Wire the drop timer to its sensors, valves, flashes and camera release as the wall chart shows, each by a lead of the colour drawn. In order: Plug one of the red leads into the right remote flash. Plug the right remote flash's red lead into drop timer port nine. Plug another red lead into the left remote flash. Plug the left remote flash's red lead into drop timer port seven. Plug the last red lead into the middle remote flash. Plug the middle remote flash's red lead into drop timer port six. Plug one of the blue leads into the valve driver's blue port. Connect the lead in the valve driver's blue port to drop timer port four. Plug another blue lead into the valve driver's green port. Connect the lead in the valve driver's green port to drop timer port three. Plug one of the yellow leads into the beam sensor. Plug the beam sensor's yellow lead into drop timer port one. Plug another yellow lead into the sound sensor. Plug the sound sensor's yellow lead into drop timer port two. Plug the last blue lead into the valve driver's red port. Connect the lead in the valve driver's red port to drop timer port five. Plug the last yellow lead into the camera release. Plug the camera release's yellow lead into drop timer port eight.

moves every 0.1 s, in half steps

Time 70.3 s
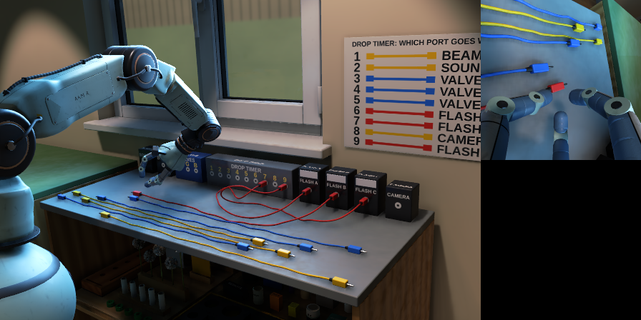C516 R425614598424564511481462591024t500480646i517510646m483510647e437526528

R489504502
R476510503
R466522503500498500500
R464530504
R469532503
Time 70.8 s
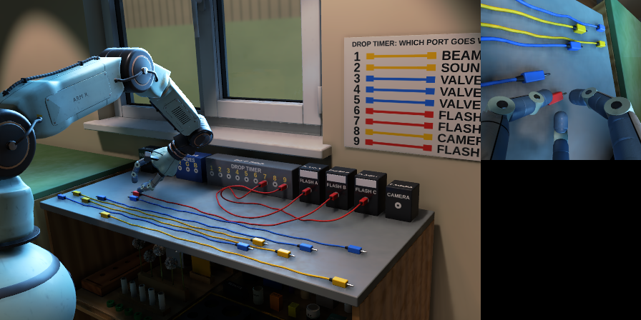C516 R418619599424564511481462590024t500480646i517510646m483510647e434527530

R478528502
R488522500
R494514502
R498508501
Rt500498501m499500500
R498506501
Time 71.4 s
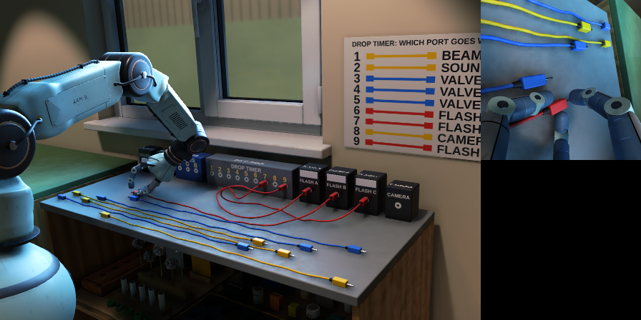C516 R416622599424564511481462590023t500481645i517510646m483511646e433529531

Rt500508501i492495500m503497500
hold
Rt500503501i496498500m503497500
Rm500498500
Rt500506497i492496495m509493495
